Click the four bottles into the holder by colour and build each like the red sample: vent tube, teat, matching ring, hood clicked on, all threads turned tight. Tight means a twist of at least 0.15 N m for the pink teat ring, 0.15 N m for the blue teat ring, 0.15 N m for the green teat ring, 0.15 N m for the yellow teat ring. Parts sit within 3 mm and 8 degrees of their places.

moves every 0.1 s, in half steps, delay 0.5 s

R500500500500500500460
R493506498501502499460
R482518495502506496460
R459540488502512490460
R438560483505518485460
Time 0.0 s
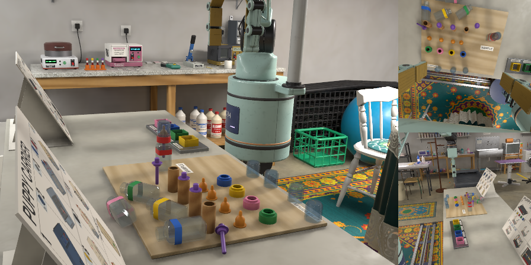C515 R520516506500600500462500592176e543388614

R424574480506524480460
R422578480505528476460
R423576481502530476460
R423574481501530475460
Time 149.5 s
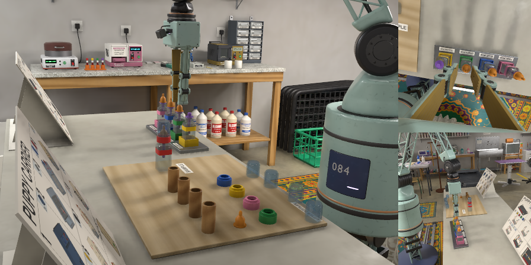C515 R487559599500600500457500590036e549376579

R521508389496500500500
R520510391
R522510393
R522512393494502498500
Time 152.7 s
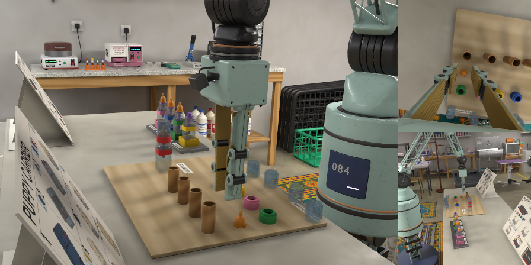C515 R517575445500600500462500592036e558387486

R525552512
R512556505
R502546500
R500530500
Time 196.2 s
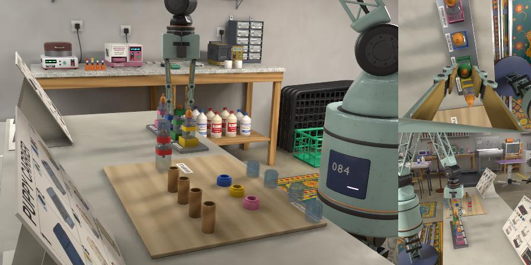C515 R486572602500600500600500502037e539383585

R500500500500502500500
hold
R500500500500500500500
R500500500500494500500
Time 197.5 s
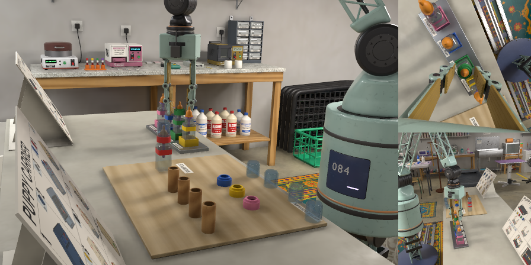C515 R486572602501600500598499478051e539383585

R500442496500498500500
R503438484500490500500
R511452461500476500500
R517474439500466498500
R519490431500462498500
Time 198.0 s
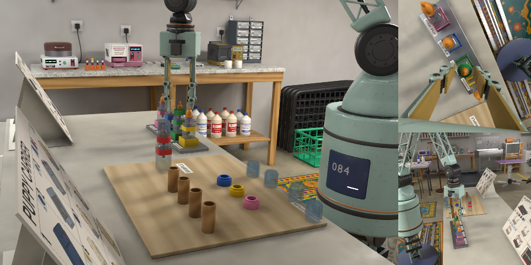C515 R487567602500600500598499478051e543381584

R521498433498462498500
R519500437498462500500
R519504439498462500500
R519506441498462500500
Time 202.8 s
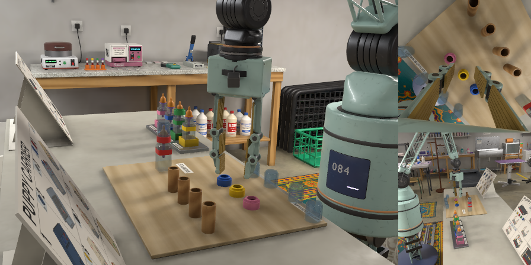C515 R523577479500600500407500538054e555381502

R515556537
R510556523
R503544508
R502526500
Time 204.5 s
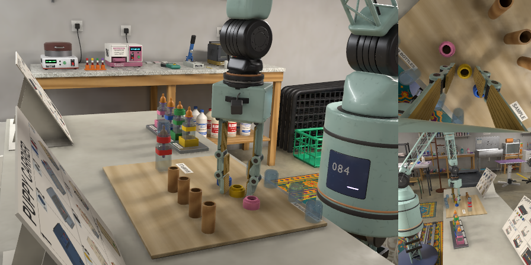C515 R526593487500600500408500538036e541392497

R497466512500494500500
R491448537500482500500
R485442563500472500500
R480444581500466500500
R480454583502462500500
R476464582502462500500
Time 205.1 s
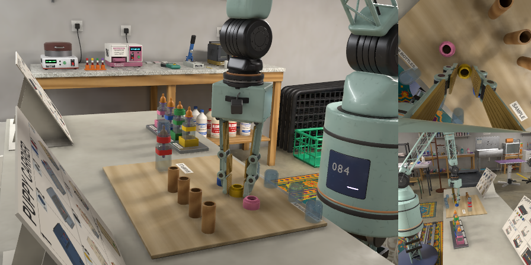C515 R526590487500600500407500537036e544389500

R480468583502462500500
R480474581504462500500
R480476577504462500500
R480478577504462500500
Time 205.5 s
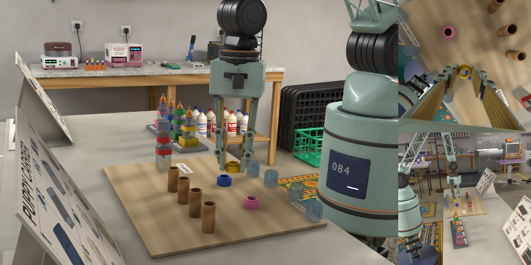C515 R523579501499600499401500516036e550379517

R480478579504462500500
R480480579506462500500
R480480579506462500500
R480482577504462500500
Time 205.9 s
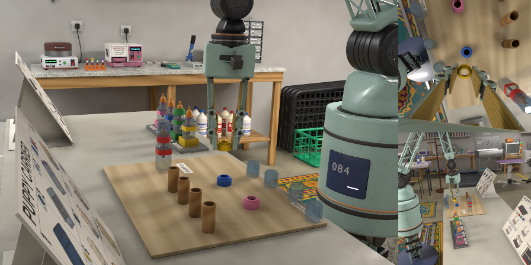C515 R518572518500600498401499487036e552374532

R480482579504462500500
R480482581504462500500
R478482583504462502500
R477482587504464502500
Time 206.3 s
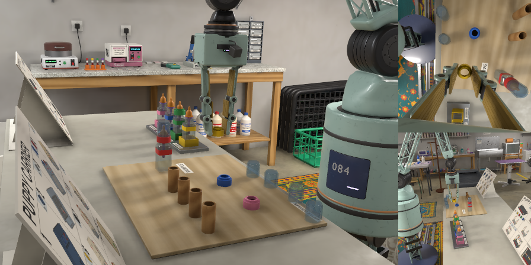C515 R514567535500600498408499460036e555371544

R477480590506464500500
R475480592506464500500
R475480588504466500500
R482484571504474500500
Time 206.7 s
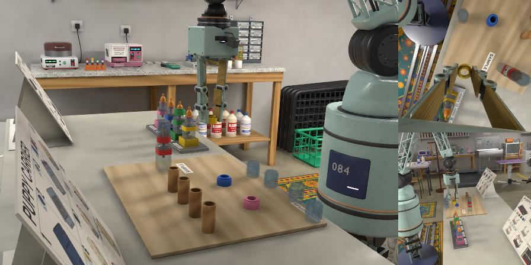C515 R510563552500600498424499435036e557370556

R486488549506484500500
R492494525506492500500
R495498512
hold
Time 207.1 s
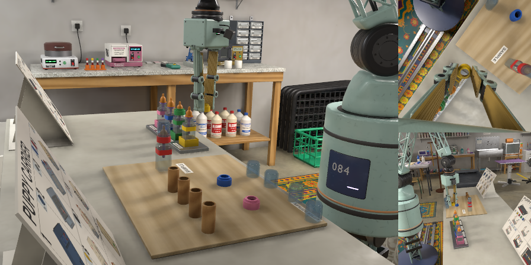C515 R505558571500600498444498417036e559369566

hold
R500500502
hold
hold
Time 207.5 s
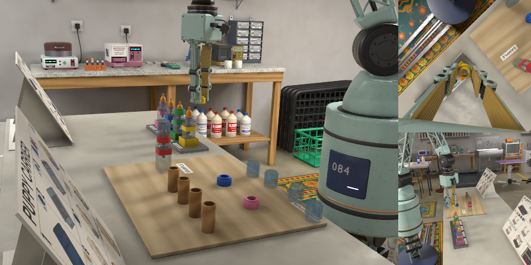C515 R503556580500600498453499412036e560369569

hold
hold
R488502505
R475506512
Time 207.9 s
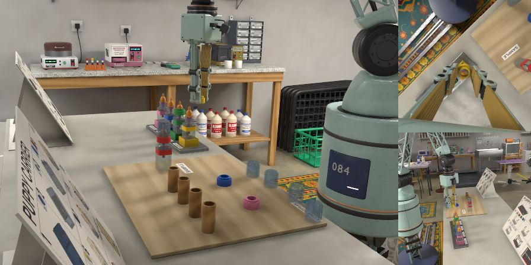C515 R503556580500600500453500412036e560369569

R469512516
R471516516
R477518512502500500500
R487522507
R496526502
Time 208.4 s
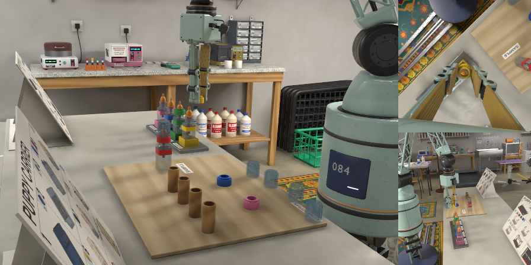C515 R500557581499600500453500412036e558370570

R498530500
R500528500
R502524500
R500518500
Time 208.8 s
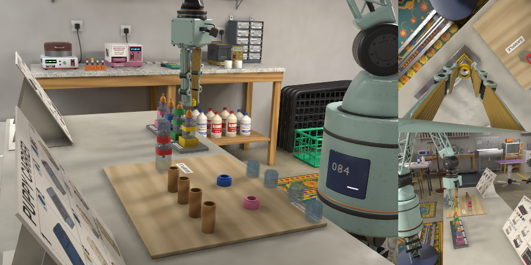C515 R495561584500600500453500412036e552373572

R500512500
R500506500
R500504500
R500502500
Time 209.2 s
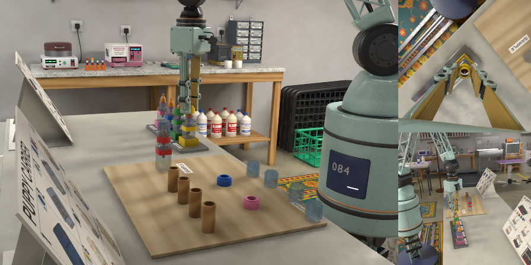C515 R495567584500600500453500412036e547376573

R500502500
R500504500
R500506500
hold
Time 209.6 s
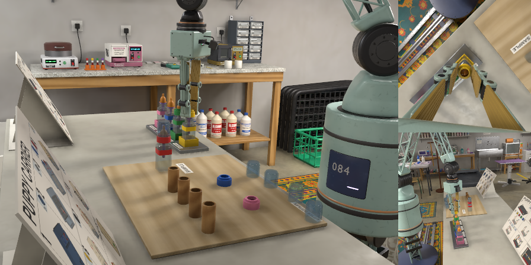C515 R495568584500600501453500412036e545377573

hold
R502500502
R502498502
hold
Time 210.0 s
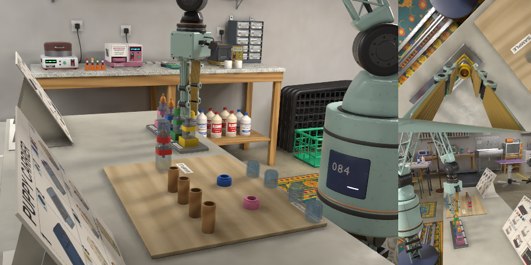C515 R495569584500600501453500412036e544378573

hold
R500502500
R500504500
hold
R500502500
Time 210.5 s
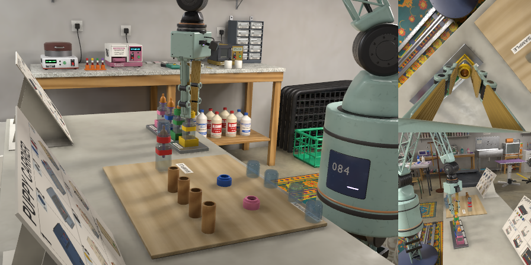C515 R495569584500600501453500412036e545378573

hold
hold
R500502500
R500504500
R498504500
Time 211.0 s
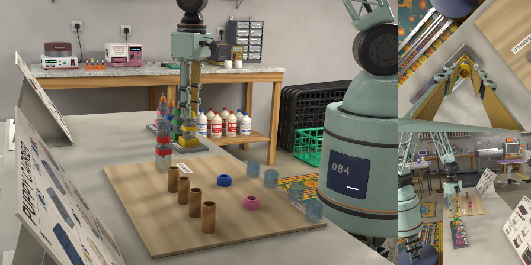C515 R495569584500600501453500412036e544378573

R500502500500504500500
R500504500500534500500
R500504500500564500500
R498504500500580500500
R498504500500584500500
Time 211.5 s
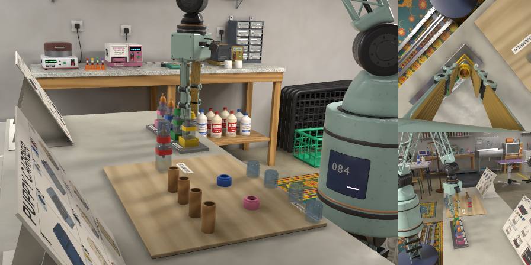C515 R495570584500600501453500412036e544378574

R498504500500584500500
R498504500500582502500
R498504500500582502500
R498504500500582500500
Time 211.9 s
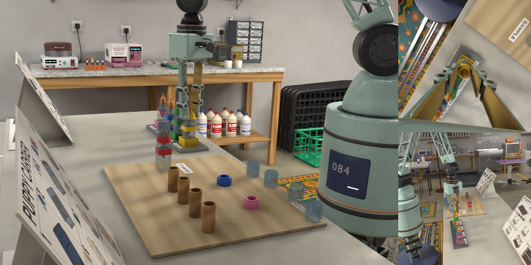C515 R495570584500600501423500436036e544378573

R498504500500582500500
R498504500500582500500
R500502500500584502500
R500502500500584502500
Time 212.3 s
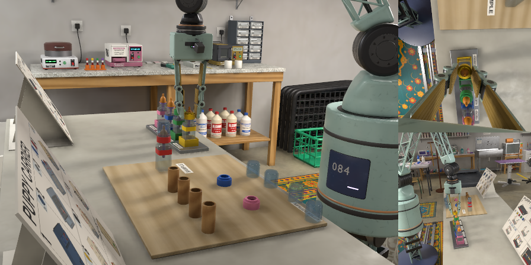C515 R495570584500600500400500492036e543378573

R500502500500582502500
R498502500500580500500
R498502500500582500500
R500502500500582500500
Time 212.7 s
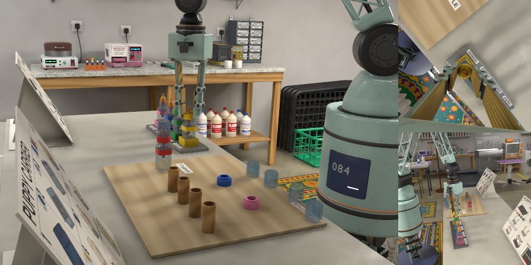C515 R495570584500600500414500551036e543378574

R500502502500582500500
R500502502500580500500
R500502500500580502500
R500502500500582502500
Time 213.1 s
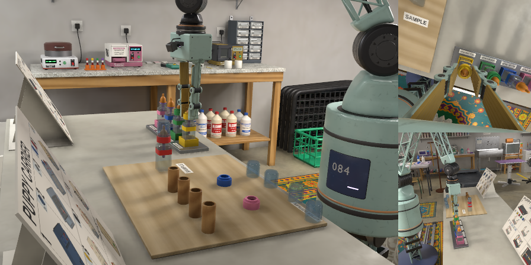C515 R495570584500600500459500591036e543379574

R500502500500582500500
R500502500500582500500
R500502500500582500500
R500502500500580500500
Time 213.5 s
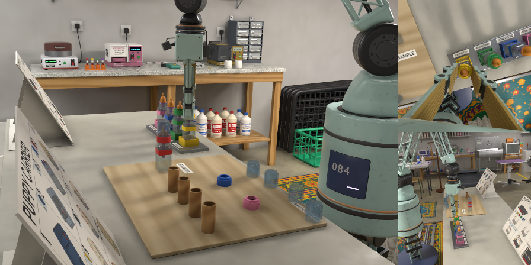C515 R495570584500600500527500596036e543379574

R500502500500582500500
R500502500500580502500
R500502500500580502500
R500502500500582500500
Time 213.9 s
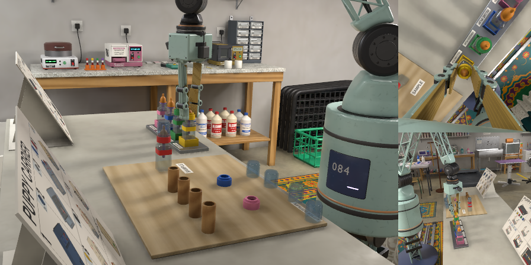C515 R495570584500600500572500569036e543379574

R500502500500582500500
R500502500500582500500
R500502500500580502500
R500502500500580502500
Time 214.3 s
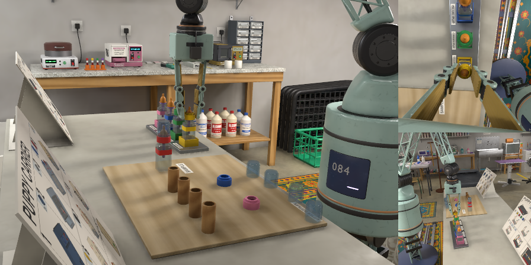C515 R495570584500600500600500507036e543379574

R500502500500582500500
R500502500500582500500
R500502500500580500500
R500502500500580502500
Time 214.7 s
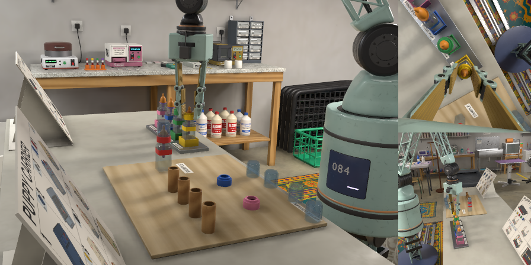C515 R495571584500600500586501449036e543379574

R500502500500582502500
R500502500500570500509
R500502500500540500500
hold
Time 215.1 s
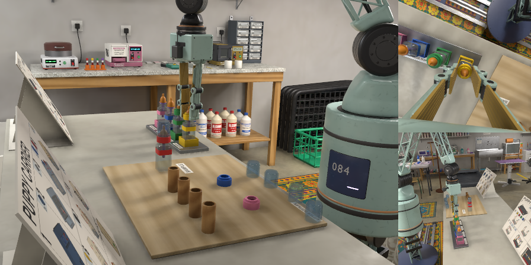C515 R495571584500600500541500409036e543379574

hold
R498500500500490500500
R500500500500460500500
R500500500500430500500
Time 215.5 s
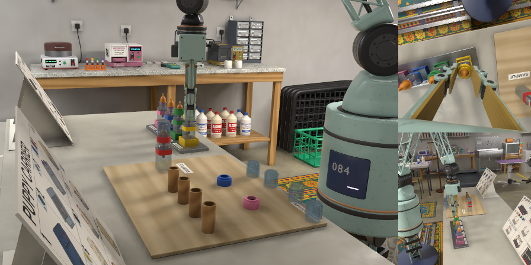C515 R495571584500600500501500400045e543379574

R500500500500418500500
R500500500500418500500
R500500500500418500500
R500500500500418500500
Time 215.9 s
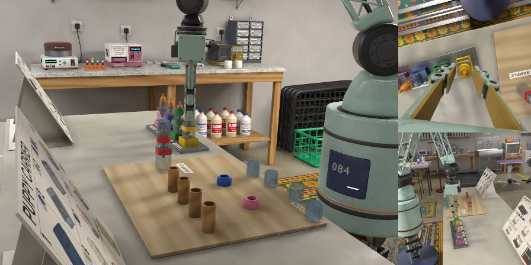C515 R495571584500600500513500401045e543379574

R498500500500418500500
R500500500500418500500
R500500500500420500500
R500500500500420500500
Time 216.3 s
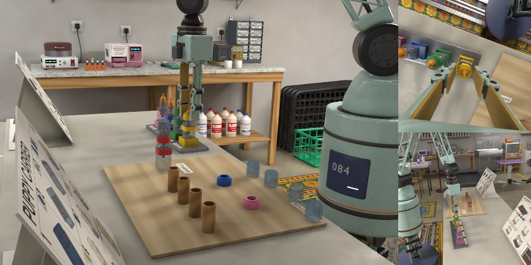C515 R495571584499600500568500427045e543379574

R500500500502418500500
R500500500502418500500
R500500498500418500500
R500500500500420498500
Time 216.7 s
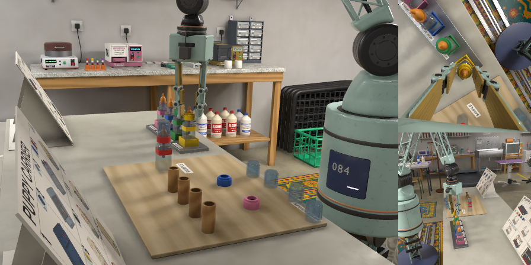C515 R495571584499600500598501479045e543379574

R500498500500420500500
R498500500500420500500
R500500500500418500500
R498500500500418500500
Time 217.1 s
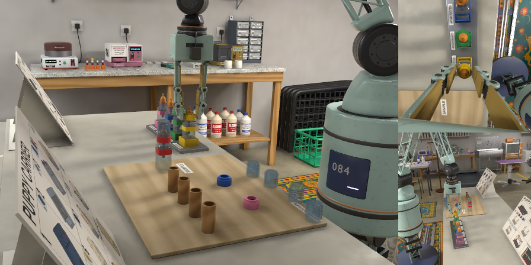C515 R495571584499600500588501547045e543379574

R500498500500420500500
R500500500500420500500
R500502500500418500500
R500500500500418500500
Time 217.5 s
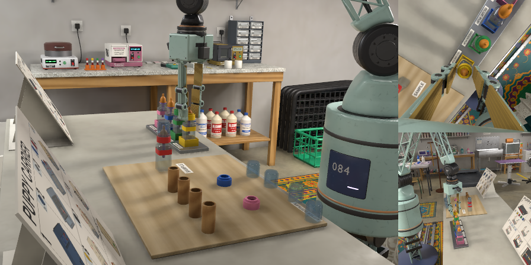C515 R495571584500600500545500589045e543379574

R500498500502418500500
R500500500502420500500
R500500500500420500500
R500500500500420500500
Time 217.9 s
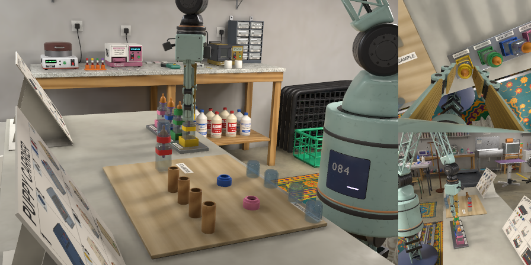C515 R495571584500600500493500600045e543379574

R500500500500420500500
R500500500500418500500
R500500500500418500500
R500500500500418500500
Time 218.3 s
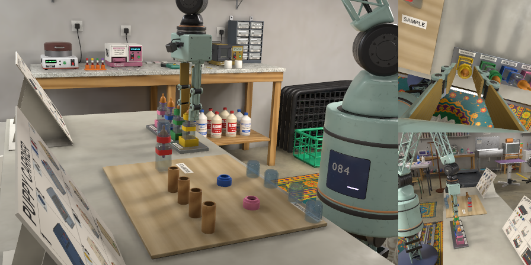C515 R495571584500600500431500573045e543379574

R500500500500418500500
R500500500500420500500
R500500500502420500500
R500500500502418500500
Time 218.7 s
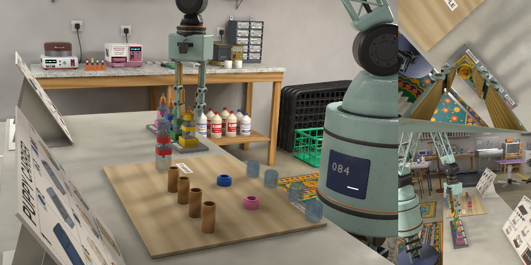C515 R495571584500600500404500527045e543379574

R500500500500418500500
R500498500500418500500
R498500500500420500500
R500500500500434500500
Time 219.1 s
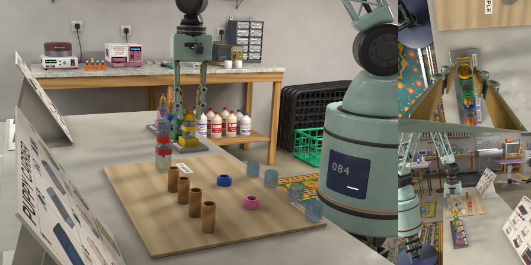C515 R495571584500600500406500467045e543379574

R500500500500466500500
hold
hold
R500500502500502500489
